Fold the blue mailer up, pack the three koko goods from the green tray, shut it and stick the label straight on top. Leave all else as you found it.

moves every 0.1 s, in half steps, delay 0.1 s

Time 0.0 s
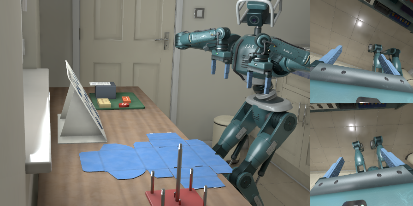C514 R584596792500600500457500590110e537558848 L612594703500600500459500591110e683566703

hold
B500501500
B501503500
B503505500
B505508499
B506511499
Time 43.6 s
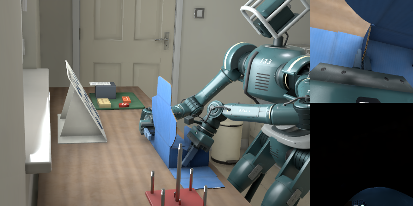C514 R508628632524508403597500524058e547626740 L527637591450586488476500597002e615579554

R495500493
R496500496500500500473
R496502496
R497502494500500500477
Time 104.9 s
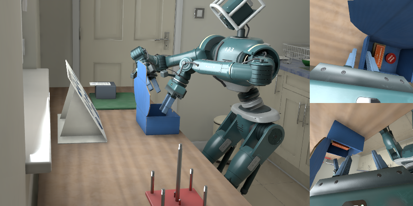C514 R499608752544567440557530576061e510593851 L508617678456589490477499597029e593565642

R414488535474538459496 L491556507498502500483
R412492511474538461500 L498538500
R415494489474540461500 L498520498500500502476
R417496471476540459500
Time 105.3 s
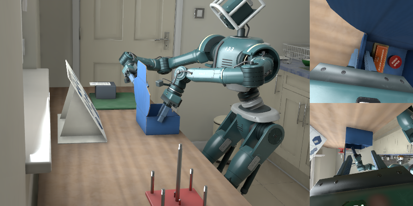C514 R484605758542544421580523555057e513596854 L506626680457589489478501597015e591567642

R418498461476538461497 L502506498
R435500447479532468500
R457500435485526474500
R483502418492516485500
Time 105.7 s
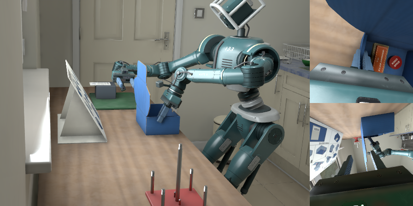C514 R468605750528520406595505530054e512602847 L506626680456589490477500597009e591567642

R506504412496506496511
R530502443
R546498481500502502510
R555498494
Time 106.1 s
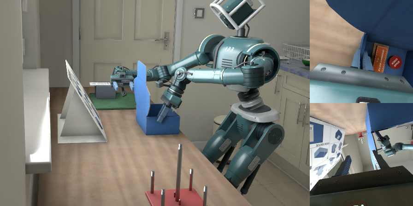C514 R469605735523514404597500523069e512606840 L506626680456589490477500597009e591567642

R556494482
R550492465
R545488457
R541488452
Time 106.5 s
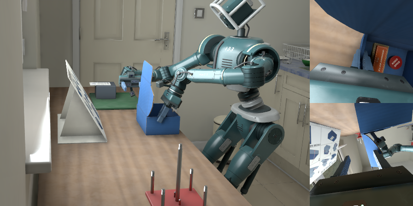C514 R479604731522514403598500522069e514608842 L506626679456589490477499597009e592567642

R537486452
R520488446
R502492446500498500485
R494496461
